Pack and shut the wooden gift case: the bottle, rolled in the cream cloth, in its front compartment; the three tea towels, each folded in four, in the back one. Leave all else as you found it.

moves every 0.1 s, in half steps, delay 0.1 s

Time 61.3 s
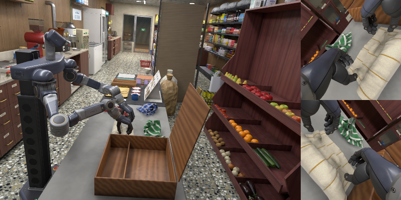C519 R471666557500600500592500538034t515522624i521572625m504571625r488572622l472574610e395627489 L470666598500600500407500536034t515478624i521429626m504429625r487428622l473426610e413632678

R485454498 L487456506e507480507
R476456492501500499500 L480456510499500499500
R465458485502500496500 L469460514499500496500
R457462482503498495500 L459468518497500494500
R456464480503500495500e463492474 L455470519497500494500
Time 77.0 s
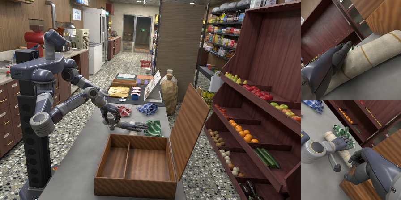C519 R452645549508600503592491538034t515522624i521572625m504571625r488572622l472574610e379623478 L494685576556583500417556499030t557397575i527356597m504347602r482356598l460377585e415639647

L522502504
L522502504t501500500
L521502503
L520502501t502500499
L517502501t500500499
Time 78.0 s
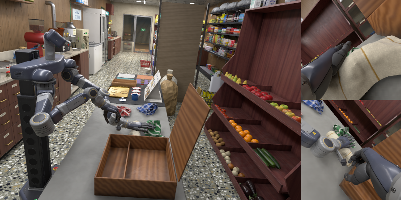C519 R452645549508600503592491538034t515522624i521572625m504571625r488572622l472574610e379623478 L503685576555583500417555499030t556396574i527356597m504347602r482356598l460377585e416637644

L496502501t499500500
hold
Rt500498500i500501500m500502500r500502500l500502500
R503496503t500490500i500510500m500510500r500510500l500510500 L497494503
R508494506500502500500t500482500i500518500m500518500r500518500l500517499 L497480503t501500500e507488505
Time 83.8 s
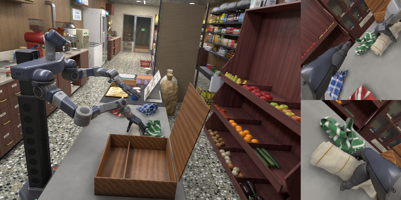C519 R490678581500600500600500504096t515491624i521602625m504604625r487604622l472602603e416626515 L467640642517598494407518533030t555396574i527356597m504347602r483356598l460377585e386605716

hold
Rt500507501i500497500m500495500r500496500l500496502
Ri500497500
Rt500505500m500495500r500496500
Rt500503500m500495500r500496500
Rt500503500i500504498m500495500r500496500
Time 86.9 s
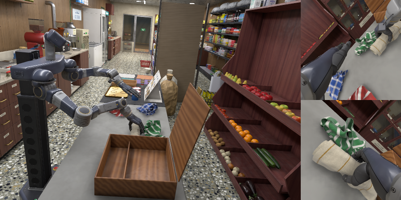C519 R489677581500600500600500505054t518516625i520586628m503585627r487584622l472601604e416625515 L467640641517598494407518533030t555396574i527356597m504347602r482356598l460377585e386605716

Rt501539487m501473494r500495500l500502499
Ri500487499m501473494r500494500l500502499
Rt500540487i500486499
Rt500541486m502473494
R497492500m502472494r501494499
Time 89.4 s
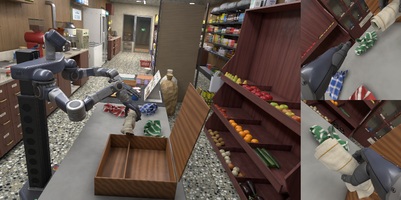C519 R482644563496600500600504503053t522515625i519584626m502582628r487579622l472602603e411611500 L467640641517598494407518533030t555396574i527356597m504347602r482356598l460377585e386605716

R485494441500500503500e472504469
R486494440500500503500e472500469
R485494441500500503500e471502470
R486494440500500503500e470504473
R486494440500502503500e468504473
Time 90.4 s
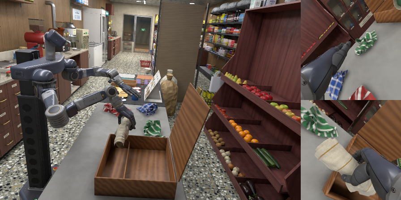C519 R475644530490600500600510502053t522515625i519584626m502582628r487579622l472602603e394613483 L467640641516598494407517533030t555396574i527356597m504347602r482356598l460377585e386605716

R486496445500500503500e475500484
R487496447500502503500e477498486
R487494450e479500489
R487494450499500501500e481502490
R489498451499500501500e481502490
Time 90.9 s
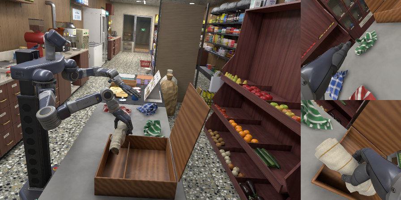C519 R472643513488599500599512501053t522515625i519584626m502582628r487579622l472602603e385614478 L467640641517598494407517533030t555396574i527356597m504347602r482356598l460377585e386605716

R490502456500500503500e482502492
R490504458e483504493
R489506461e483504493
R491508465499500501500e488504495
R492510467e489504497
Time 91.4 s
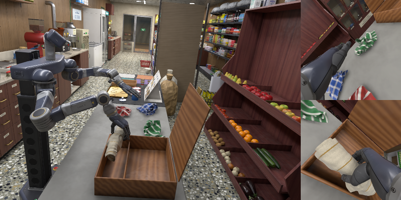C519 R469646501486599500599514501053t522515625i519584626m502582629r487579622l472602603e379616476 L467641641516598494407517533030t555396574i527356597m504347602r482356598l460377585e386605716

R493510471500500503500
R494510473
R494512476
R494510478
R494508481
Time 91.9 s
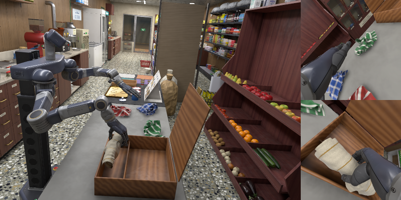C519 R468650493484599500599516501053t522515625i519584626m502582629r487579622l472602603e377618476 L467640641516598494407517533030t555396574i527356597m504347602r482356598l460377585e386605716

R495502488
hold
hold
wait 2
R497494503
R497494505
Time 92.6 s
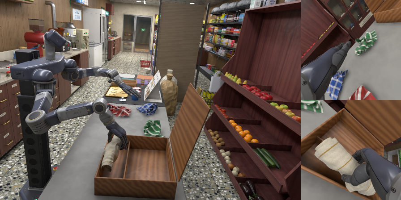C519 R468652491485599500599515501053t522515625i519584626m502582629r487579622l472602603e376619476 L467640641517598494407517533030t555396574i527356597m504347602r482356598l460377585e386605716

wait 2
R499494501
hold
R499496501
R497502503500498500500
R496510501500494500500
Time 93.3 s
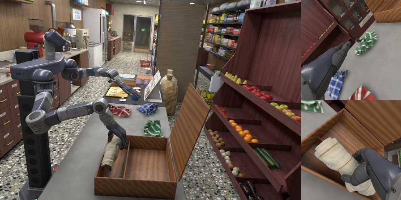C519 R468652491485599500599515502053t522515625i519584626m502582629r487579622l472602603e376619476 L467640641517598494407517533030t555396574i527356597m504347602r483356598l460377585e386605716

R496516501500490500500
R496520501500490500500
R497524503500490500500
R496528501500492500500e497512503
R496532501e494514503
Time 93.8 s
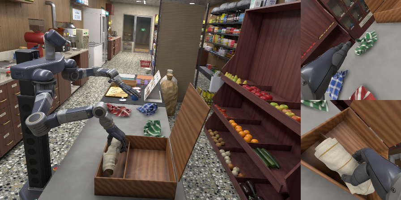C519 R467659492484599499598516510053t522515625i519584626m502582629r487579622l472602603e375623477 L467640641517598494407517533030t555396574i527356597m504347602r483356598l460377585e386605716

R497534503500498500500e496516504
R497534503e498520507
R499530501e497516505
R499528501e500514506
R499524501e498512504
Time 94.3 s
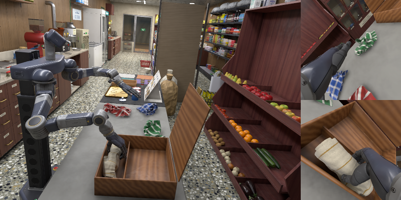C519 R467669492484599498598516512053t522515625i519584626m502582629r487579622l472602603e374628478 L467640641517598494407517533030t555396574i527356597m504347602r482356598l460377585e386605716

R497520503e498510504
R499512501
R499512501
hold
hold
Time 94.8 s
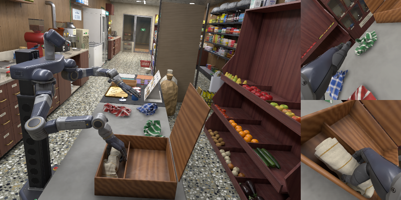C519 R467672491487599497598514511053t522515625i519584626m502582629r487579622l472604602e372629478 L467640641517598494407518533030t555396574i527356597m504347602r482356598l460377585e386605715

hold
R496504501
R496498501
R496492501
R494490503
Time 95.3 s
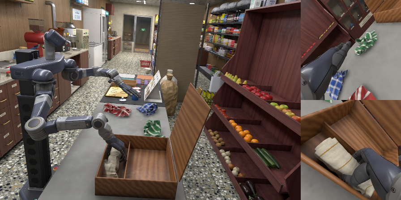C519 R467672492486599497598515511053t522515625i519584626m502582629r487579622l472604602e373629478 L467641641516598494407517533030t555396574i527356597m504347602r482356598l460377585e386605716

R494490503
hold
hold
hold
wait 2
Rl500494503
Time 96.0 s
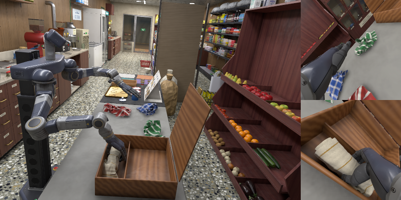C519 R466671492484599498598516511053t522515625i519584626m502582629r487579622l472603603e373629478 L467640641517598494407517533030t555396574i527356597m504347602r482356598l460377585e386605716

Rl499486506
Rl498485506
Rl498488504
Rl500493501
hold
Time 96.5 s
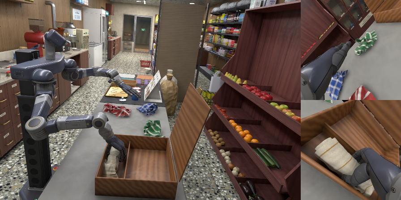C519 R466671492484599498598516511053t522515625i519584626m502582629r487579622l470583610e373629478 L467640641517598494407517533030t555396574i527356597m504347602r482356598l460377585e386605716

Rl501497500
Rl501495500
hold
hold
R499498501
R499500501
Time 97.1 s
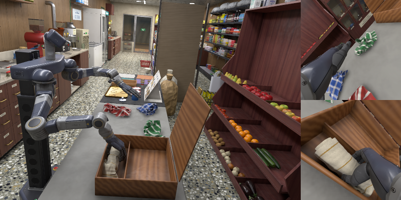C519 R466671492484599498598516511053t522515625i519584626m502582629r487579622l471578610e373629478 L467640641517598494407517533030t555396574i527356597m504347602r482356598l460377585e386605716

R499502501
R500504500
R501506501
R500504503
R499502501
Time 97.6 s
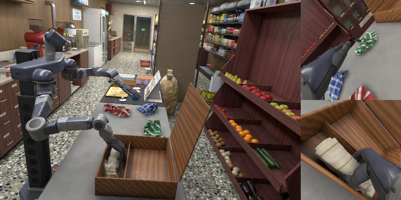C519 R467674492484599498598516511053t522515625i519584626m502582629r487579622l471578610e373630479 L467640641517598494407517533030t555396574i527356597m504347602r482356598l460377585e386605716

R499502501
hold
hold
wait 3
R499496501
R499498501
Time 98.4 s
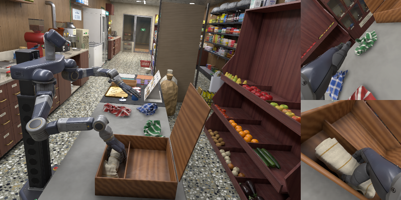C519 R467675492484599498598516511053t523515625i519584626m502582629r487579621l471578610e373630479 L467640641517598494407517533030t555396574i527356597m504347602r482356598l460377585e386605716

R499500501
R497500500
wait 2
R497496503
hold
R499500501t493520496i502496499m502489496r501503500l501505499
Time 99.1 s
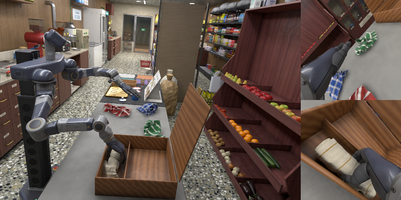C519 R467676492484599498598516511053t523515625i519584626m502582629r487579621l471578610e373631479 L467640641517598494407517533030t555396574i527356597m504347602r482356598l460377585e386605716

Rt490489499i502504499m502508496r501511500l502510500
Rt488487499i503505499m502508495r501513500l501509500
Rt491486499m502508496r500508500
Rt493485498i500502500m502510497r500501500l500503499
Rt493484498i499500500m502511497l500502499
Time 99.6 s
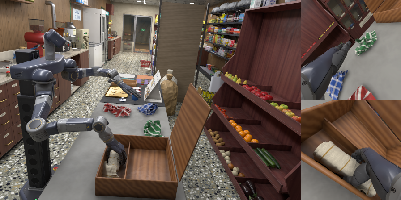C519 R467676491484599499598516510058t515513625i522589625m503583626r488591621l473589609e373631479 L467640641517598494407518533030t555396574i527356597m504347602r482356598l460377585e386605716

Rt494482497m502512497
Rt494480496m502512496
Rt495478496m503513496
Rt495476496m503514496
Rt496474495m503514495
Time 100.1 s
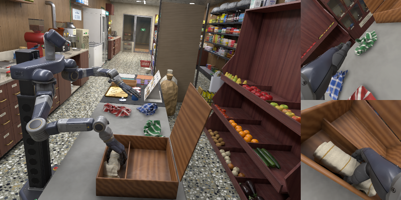C519 R467676491484599499598516509057t514515625i521589625m504584626r488589622l474587610e373631479 L467640641517598494407517533030t555396574i527356597m504347602r483356598l460377585e386605716

Rt496472494m503515495
Rt497470494m502516495
Rt500483498i500497500m500502498r500493500l499497499
R497494503t501495500i500493501m500497499r500491500l499495499
R497486503t502505499i500490500m500494498
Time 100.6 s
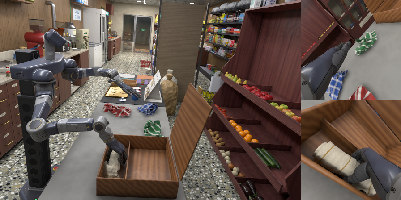C519 R467676491484599499598516510056t514514626i521587625m504584626r488585622l473585610e373631479 L467640641517598494407517533030t555396574i527356597m504347602r482356598l460377585e386605716

R497478503t502508499i500491500r500496500
R497466503499498499500t501505499i500494500m500495499r500497500l500498500
R497464500t500498499i500498500r500495500l500496500e503478492 L497498503
R497462500t500495499i500498499m500495500r500492500l500492500
R499462501500500500500t499496500i500497500m500494501r500492500l500492500
